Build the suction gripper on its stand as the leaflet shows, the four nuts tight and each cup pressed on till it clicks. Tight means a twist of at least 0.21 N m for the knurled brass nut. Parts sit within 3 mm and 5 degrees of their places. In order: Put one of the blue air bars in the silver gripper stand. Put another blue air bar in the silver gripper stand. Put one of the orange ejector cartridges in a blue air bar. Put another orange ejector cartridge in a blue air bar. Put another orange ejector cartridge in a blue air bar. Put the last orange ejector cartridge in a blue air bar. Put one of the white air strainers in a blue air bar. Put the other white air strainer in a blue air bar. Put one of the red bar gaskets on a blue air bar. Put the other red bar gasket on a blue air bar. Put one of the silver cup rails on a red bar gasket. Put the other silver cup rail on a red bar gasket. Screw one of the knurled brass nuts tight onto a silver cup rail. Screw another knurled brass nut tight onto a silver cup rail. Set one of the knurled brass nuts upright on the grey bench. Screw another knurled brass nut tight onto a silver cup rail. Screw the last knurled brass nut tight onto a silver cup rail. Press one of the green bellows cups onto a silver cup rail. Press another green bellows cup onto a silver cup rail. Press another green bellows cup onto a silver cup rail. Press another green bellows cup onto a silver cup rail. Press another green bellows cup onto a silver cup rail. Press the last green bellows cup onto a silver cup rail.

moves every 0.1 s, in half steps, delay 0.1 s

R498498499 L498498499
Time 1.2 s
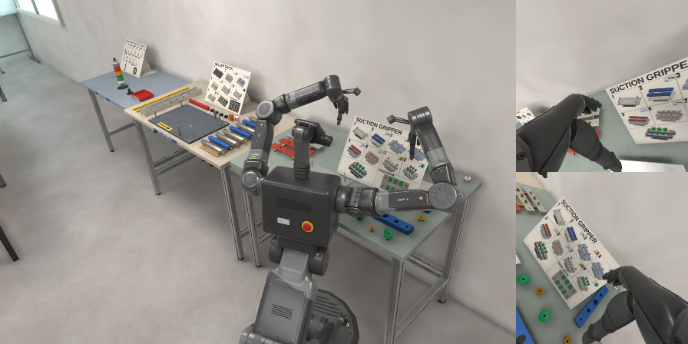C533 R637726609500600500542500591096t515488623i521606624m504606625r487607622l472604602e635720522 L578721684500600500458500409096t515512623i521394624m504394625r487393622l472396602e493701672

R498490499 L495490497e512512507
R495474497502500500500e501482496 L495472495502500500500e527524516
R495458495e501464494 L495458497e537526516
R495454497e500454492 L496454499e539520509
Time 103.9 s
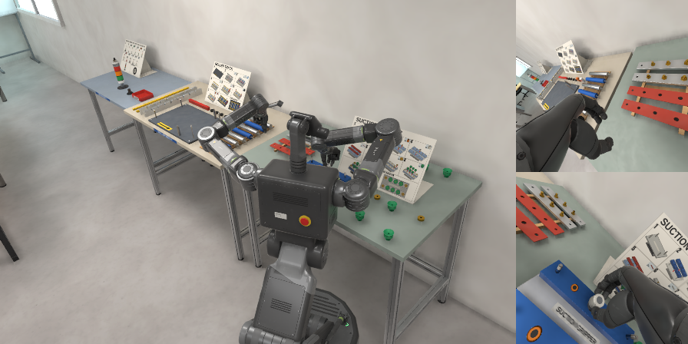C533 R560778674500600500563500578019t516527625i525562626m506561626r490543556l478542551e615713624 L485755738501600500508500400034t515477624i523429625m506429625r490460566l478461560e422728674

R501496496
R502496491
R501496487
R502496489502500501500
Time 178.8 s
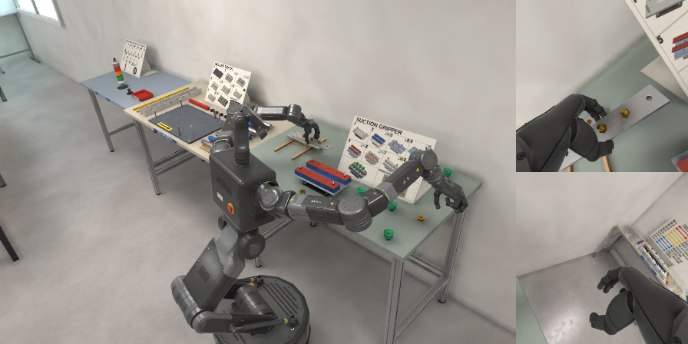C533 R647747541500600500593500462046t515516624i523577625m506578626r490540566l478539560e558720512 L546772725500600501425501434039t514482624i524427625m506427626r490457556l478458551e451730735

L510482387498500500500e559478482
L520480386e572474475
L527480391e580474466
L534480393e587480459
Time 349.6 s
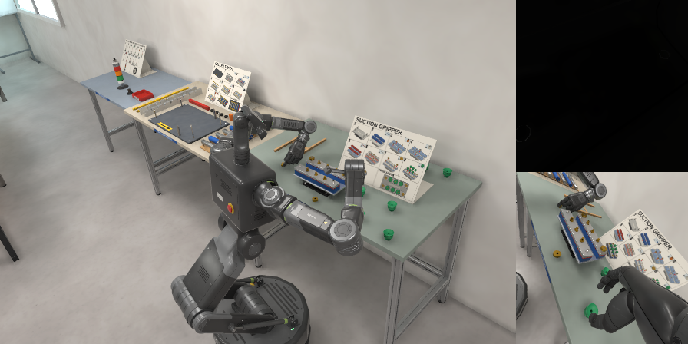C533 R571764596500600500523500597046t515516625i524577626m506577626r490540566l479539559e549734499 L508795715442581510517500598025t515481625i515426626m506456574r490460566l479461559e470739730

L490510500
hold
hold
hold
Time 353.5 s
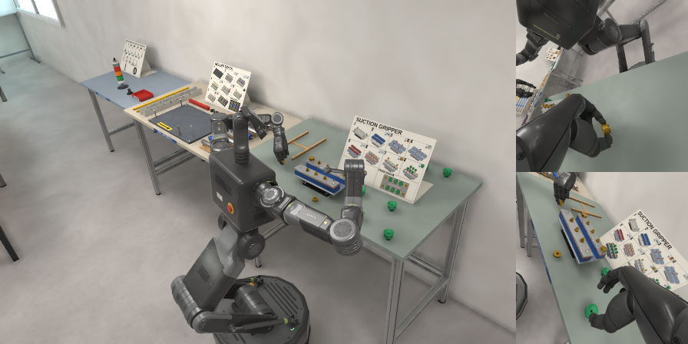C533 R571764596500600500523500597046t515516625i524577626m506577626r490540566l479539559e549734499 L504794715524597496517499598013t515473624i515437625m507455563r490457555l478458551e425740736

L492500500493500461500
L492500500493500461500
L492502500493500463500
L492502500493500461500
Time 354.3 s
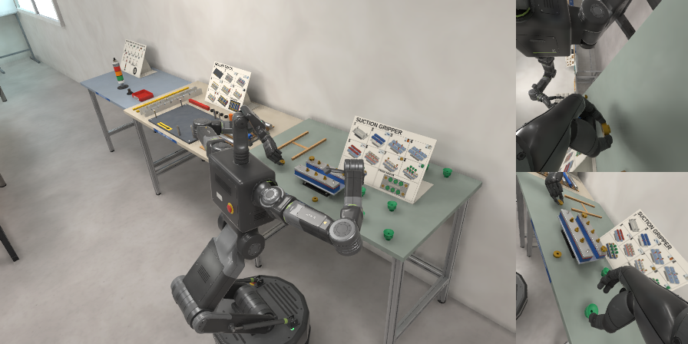C533 R571764596500600500523500597046t515516625i524577626m506577626r490540566l479539559e549734499 L503795715569571489517499599013t515473624i515437625m507455563r490457555l478458551e404742730

L500510498
hold
hold
L500500500
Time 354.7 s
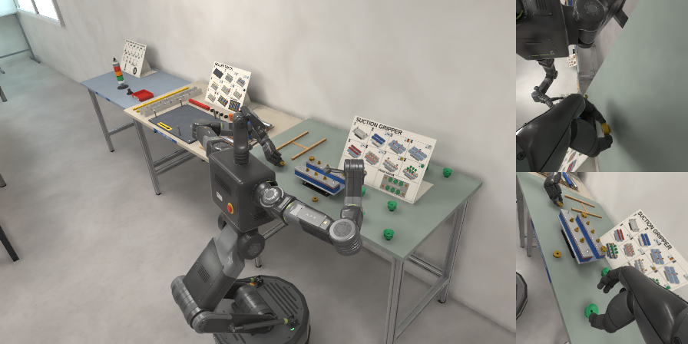C533 R571764596500600500523500597046t515516625i524577626m506577626r490540566l479539559e549734499 L503797715572568488517500599013t515473624i515437625m507455563r490457555l478458551e403742730

hold
Lt502486496
hold
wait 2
L502498500
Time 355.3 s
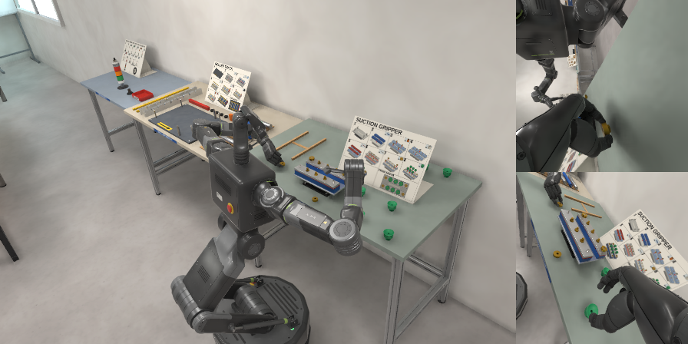C533 R571764596500600500523500597046t515516625i524577626m506577626r490540566l479539559e549734499 L503797715572568488517500599013t516473624i515437625m507455563r490457555l478458551e403742730

hold
hold
hold
L500500498
L500504498
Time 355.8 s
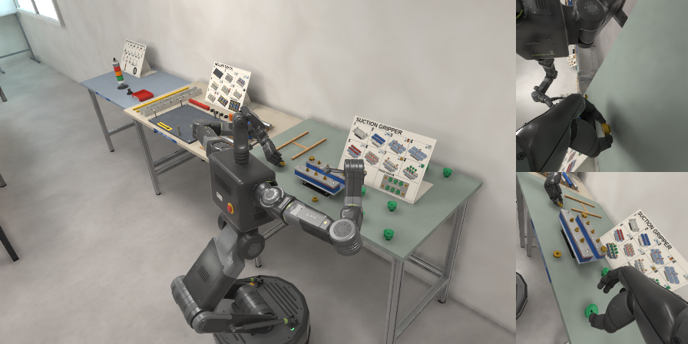C533 R571764596500600500523500597046t515516625i524577626m506577626r490540566l479539559e549734499 L503797715572568488517500599013t516473624i515437625m507455563r490457555l478458551e403743730

L500508500500502500500
L500508500
L500506500
hold
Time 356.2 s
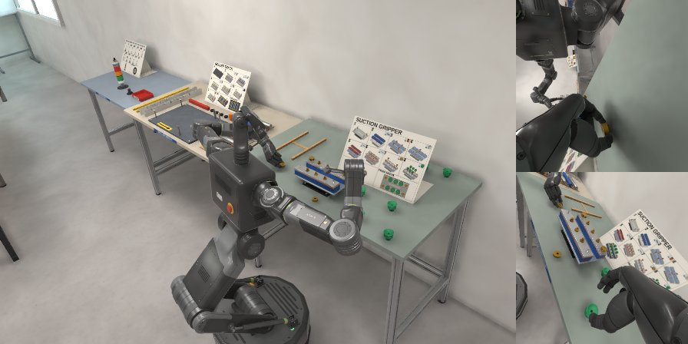C533 R571764596500600500523500597046t515516625i524577626m506577626r490540566l479539559e549734499 L503799715572568487518500598013t516473624i515437625m507455563r490457555l478458551e404743731

hold
hold
Lt500493498i501507498
Lt500499500i500500501
Lt500501500i500499500
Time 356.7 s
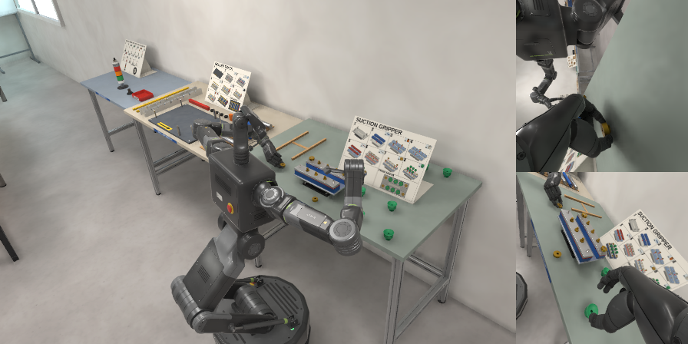C533 R571764596500600500523500597046t515516625i524577626m506577626r490540566l479539559e549734499 L503799715572568487518500598013t516474624i515437626m507455563r490457555l478458551e404743731

Lt500502500i500499500
Lt500502500i500499499
Lt500503500i500498500
Lt500508500i500490500m500502503r500502504l500501503
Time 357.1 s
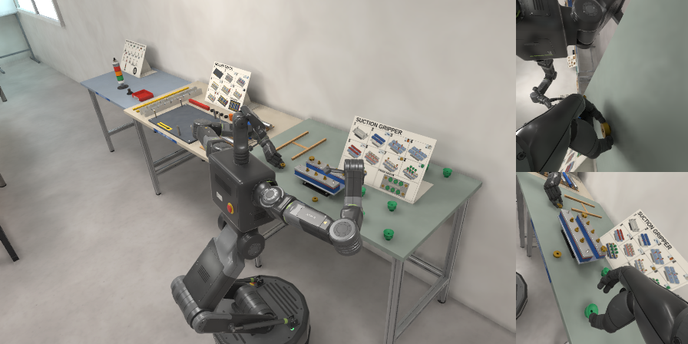C533 R571764596500600500523500597046t515516625i524577626m506577626r490540566l479539559e549734499 L503799715572568487518500598017t516476624i515434626m507455563r490457555l478458551e404743731

Lt500507500m500501503
Lt499504500m500502507r500502507l501502506
Lm500501507r500500504l500501504
Lm499500506r500500504l500500503
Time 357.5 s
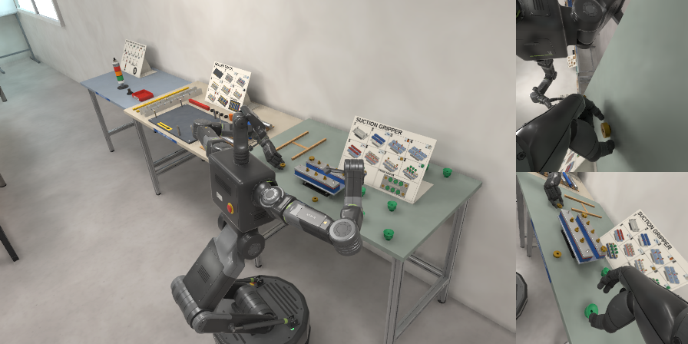C533 R571764596500600500523500597046t515516625i524577626m506577626r490540566l479539559e549734499 L503799715572568487518500598027t515483624i515425626m507457568r490459561l478460555e404743731

Lm499499504r500500502l500500502
Lm500499503r500500502
Lm500500502r500500502
Ll500500501
L500496498r500501501
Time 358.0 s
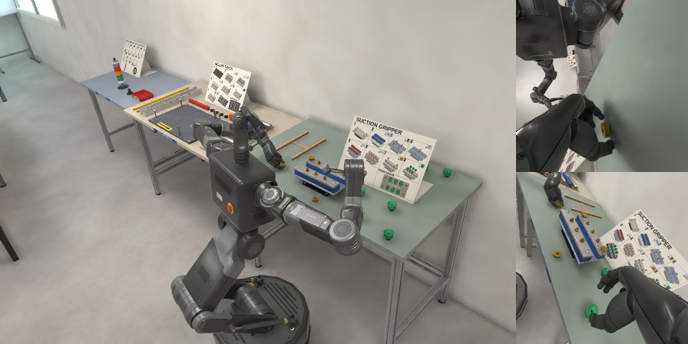C533 R571764596500600500523500597046t515516625i524577626m506577626r490540566l479539559e549734499 L503799715572568487518500598027t515482624i515424626m506457574r490459565l478460558e404743731

L500490498r500501501
L500480500l501501501
L500476500
L500474500
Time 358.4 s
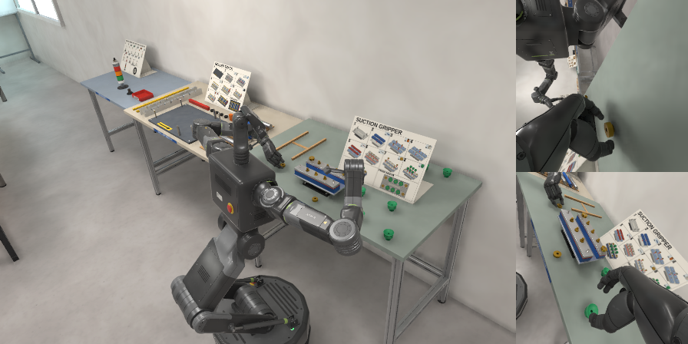C533 R571764596500600500523500597046t515516625i524577626m506577626r490540566l479539559e549734499 L503797715572568487518500598027t515482624i515424626m506457574r490460566l478461559e403743730

L500472500
L500466500
L500458500
L500452500
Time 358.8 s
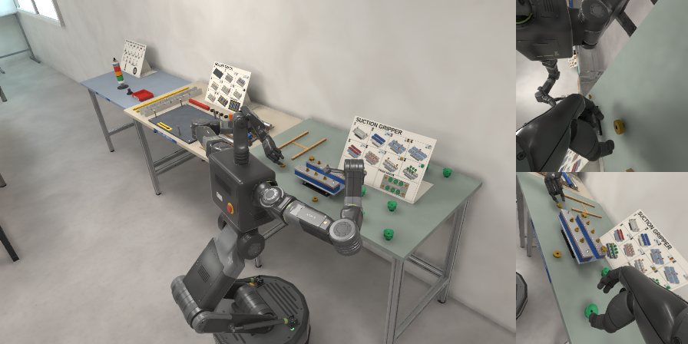C533 R571764596500600500523500597046t515516625i524577626m506577626r490540566l479539559e549734499 L503791715572568487518500598027t515482624i515424626m506457574r490460566l479461560e402742730

L500460500
L502478500
hold
hold
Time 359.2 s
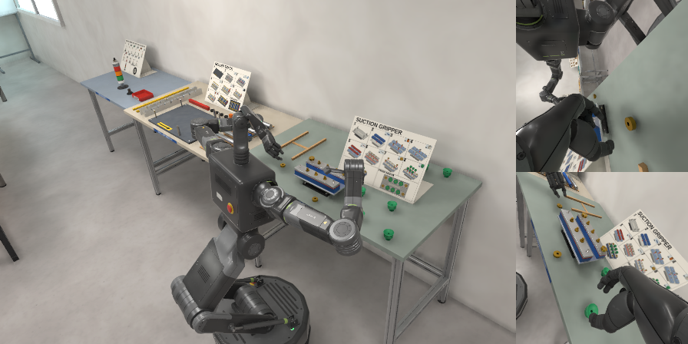C533 R571764596500600500523500597046t515516625i524577626m506577626r490540566l479539559e549734499 L503784715572568487518500598027t515482624i515424626m506457574r490460566l479461560e402741730

hold
Li500499500m500500501
Lt500507501i501491501m499499511
Lt500517501i504481501m499487534
Lt500526500i504475499m498456548
Lt500524498i505482498m500442539
